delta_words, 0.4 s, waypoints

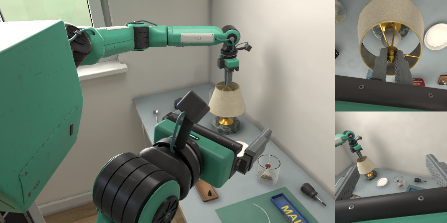R 78 252 365, 62 12 78, 77 10 -63, 110. L 224 547 1095, 0 100 -1, 19 -1 -98, 13. Base. Camera 786, -4 53 85, 100 8 0

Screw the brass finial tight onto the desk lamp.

R right 0 tipaway 0 L left 1 cw 52 close 3 B500500500
